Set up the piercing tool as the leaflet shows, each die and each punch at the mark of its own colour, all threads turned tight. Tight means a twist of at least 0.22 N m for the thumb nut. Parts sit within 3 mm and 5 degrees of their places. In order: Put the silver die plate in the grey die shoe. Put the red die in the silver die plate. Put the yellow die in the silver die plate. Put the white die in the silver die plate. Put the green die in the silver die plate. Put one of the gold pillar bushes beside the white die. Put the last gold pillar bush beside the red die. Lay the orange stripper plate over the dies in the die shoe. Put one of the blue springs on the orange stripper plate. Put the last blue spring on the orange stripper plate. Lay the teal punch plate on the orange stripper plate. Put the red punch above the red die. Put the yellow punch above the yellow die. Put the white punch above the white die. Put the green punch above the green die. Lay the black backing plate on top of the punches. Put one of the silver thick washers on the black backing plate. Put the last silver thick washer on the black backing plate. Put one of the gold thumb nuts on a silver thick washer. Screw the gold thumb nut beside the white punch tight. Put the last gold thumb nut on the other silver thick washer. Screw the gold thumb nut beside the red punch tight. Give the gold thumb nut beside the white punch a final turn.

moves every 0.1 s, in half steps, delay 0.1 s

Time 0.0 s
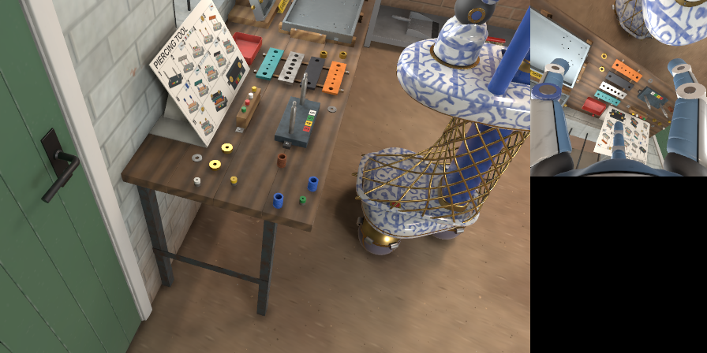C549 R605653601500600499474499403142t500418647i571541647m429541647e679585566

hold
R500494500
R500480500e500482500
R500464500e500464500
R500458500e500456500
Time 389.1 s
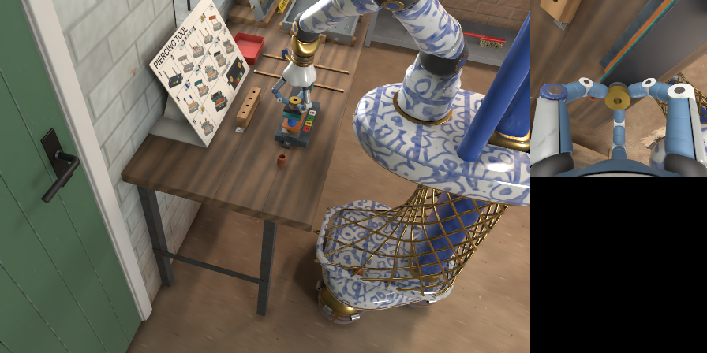C549 R537717505497600501600503492031t500475631i520511632m481512631e570600452

R500500500500410500500t500497500i502501500m497501500
R498500501501394502500e505478539
R498498501499392503500t500499500
R500498500499392503500i502501499m498501500
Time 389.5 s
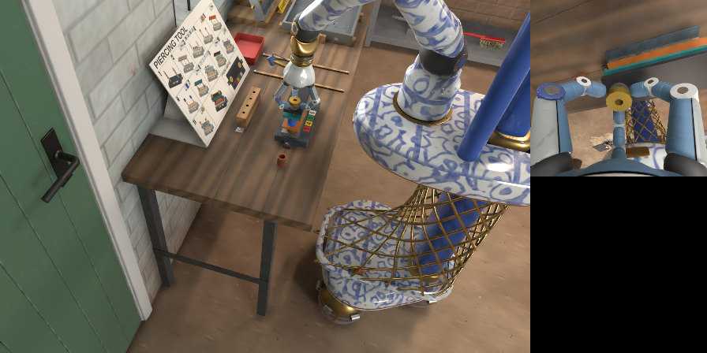C549 R537718505497600499584503554036t500472631i522513632m479513632e570596458

R501498502501392502500
R499498503501390502500i501501500
R498498501500390500500t500500501m499500501e502488532
R500500500500392500500m499500501
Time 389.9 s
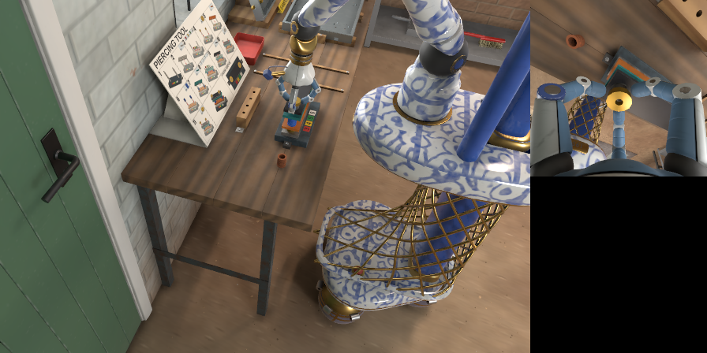C549 R537717505499600497515503599039t500472631i524514632m477514632e572592468

R502500499501392502500
R501498502501394502500t500500501
R501498502500394500500
R498498501500392500500
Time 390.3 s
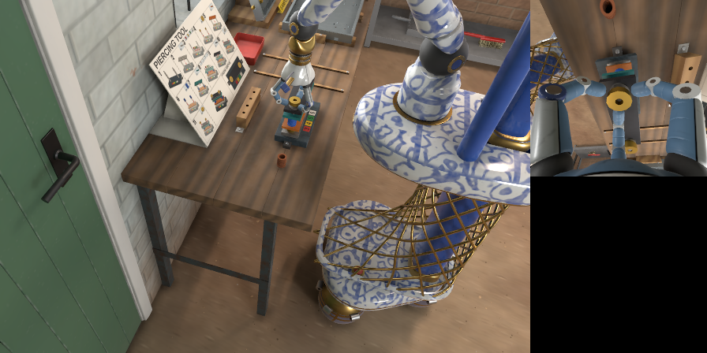C549 R537717505501600498438502578039t500472632i524514632m476514632e573589474

R498500501500392500500e503494523
R500500500500392500500
R500500500500392500500
R500498500500392500500
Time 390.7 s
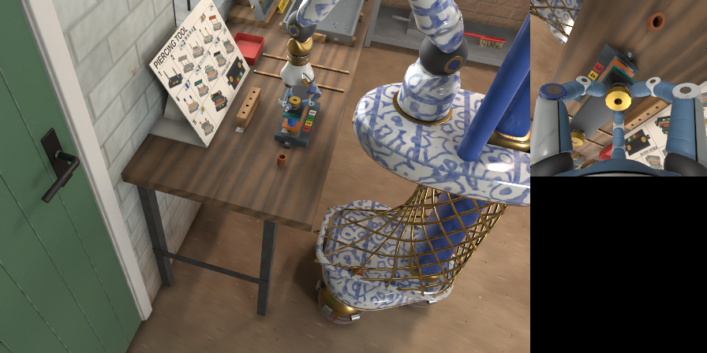C549 R537718505503600500400503506039t500472632i524514632m476514632e574588480

R500498500500392500500
R500500500501394502500
R501500502501394502500e509496520
R501500502500392500500
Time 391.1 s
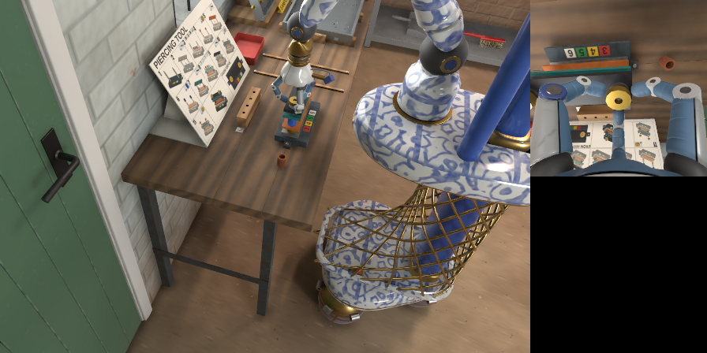C549 R537718505502600502428503430039t500472632i524514632m476514632e576586486

R500498500500392500500
R500498500500392500500
R501500502500392500500
R501500502500392500500
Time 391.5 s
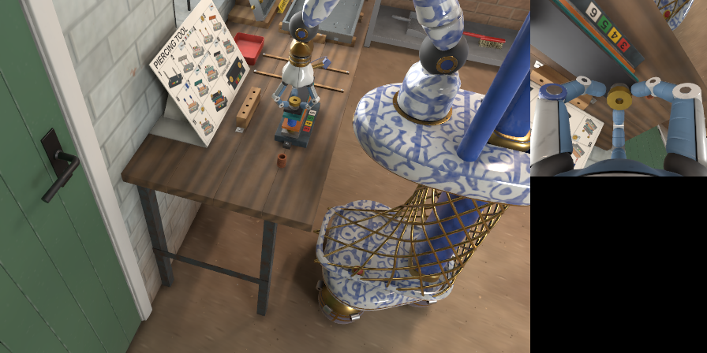C549 R537717505501600503504503400039t500472632i524514632m476514632e578585492

R501500502502392499500t500503500i498499500m502499500
R500500500503392501500t500505500i496498500m504498500
R500500500500400500500t500505500e509498522
R501498502500440500500t500504500i496498500m502499500
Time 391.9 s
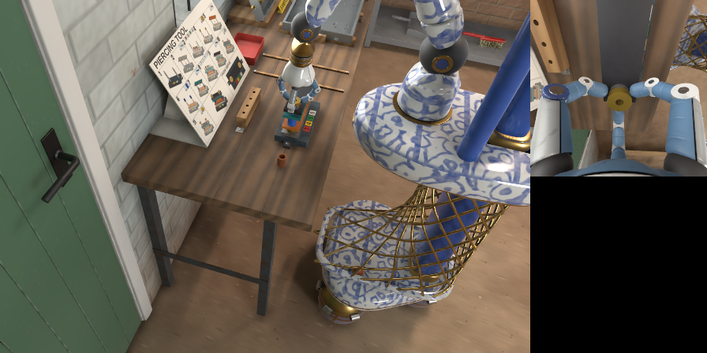C549 R537718505498600503576503435034t500476632i522513632m478513633e580585498

R500498500500480500500t500503500i496498501m499500500
Rt500503500i501500500
Rt500499499i498498499m504498498
R500500500500508500500t500502498i494496496m509496496
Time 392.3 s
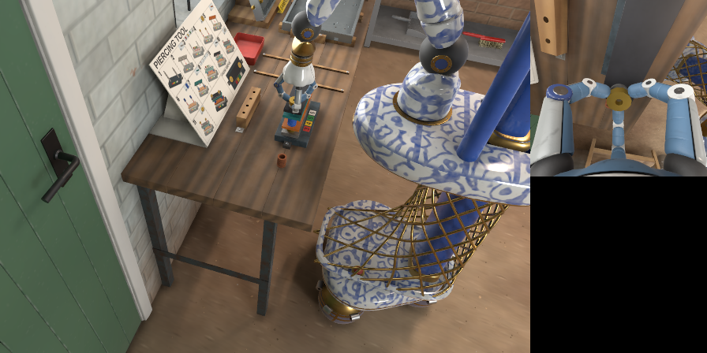C549 R537717505498600502587503450031t500479633i520512633m477513633e581585500

R503500501498548501500t500504496i491494494m511494494
R503500501498588501500t500505497
R503500501500606500500i492497495
R504500498499610498500t500505497i491497495m511494494
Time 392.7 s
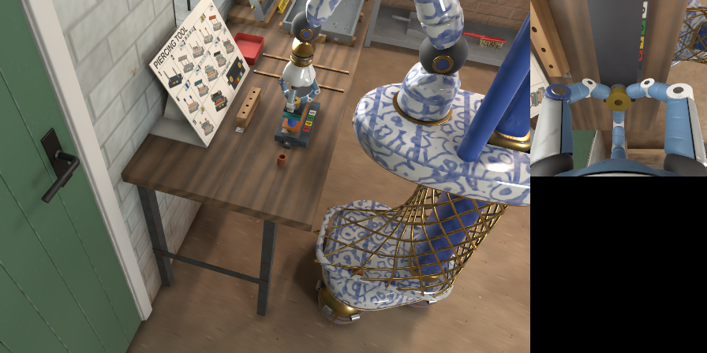C549 R537718505499600503556503417028t500479631i519510631m479512632e580585497

R504500498499608498500t500506497i489496494m512493493
R504500498500608500500t500507497e491502469
R504500498500608500500m512492493
R505500496497608499500
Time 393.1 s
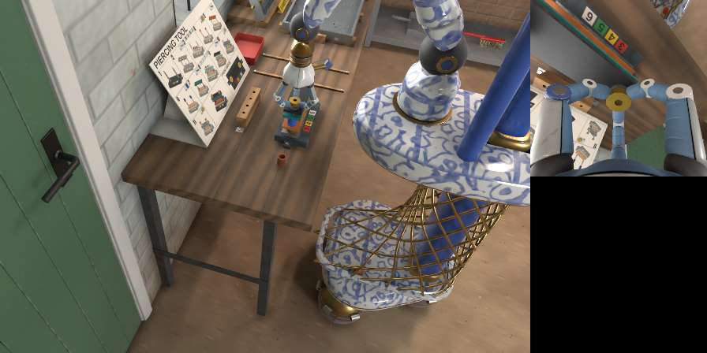C549 R538718505501600503476503403027t500479631i518510631m479512632e578585491

R505500496497610499500
R505500496499608498500e491504469
R504500494499608498500
R504500494499608498500
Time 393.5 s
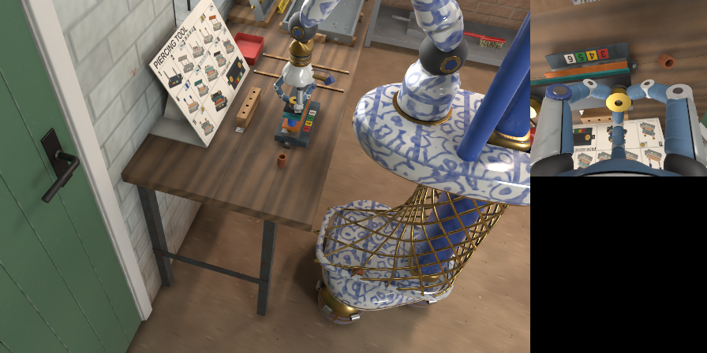C549 R538718504503600500412502452027t500480631i518511631m479511632e576586485

R504500494499608498500
R502500495499608498500
R502502495499608498500e494508470
R501502493499608498500
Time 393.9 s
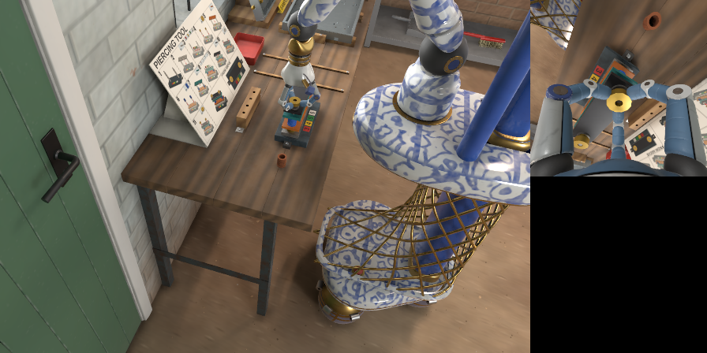C549 R537718504502600498406503534027t500480631i518511631m479512632e575587480

R501500493500608500500
R501502493498608501500
R502502495497608499500e492510466
R502502495499608498500t500504497i489493493m513491492
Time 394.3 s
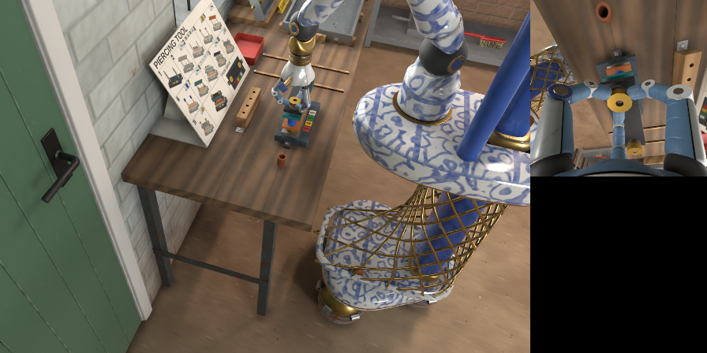C549 R537718504499600497471503596027t500481631i518512632m479513632e573590472

R500502494499608498500
R502502495499608498500
R502504495499608498500i488494493
R502504495499608498500m511490493e492522456
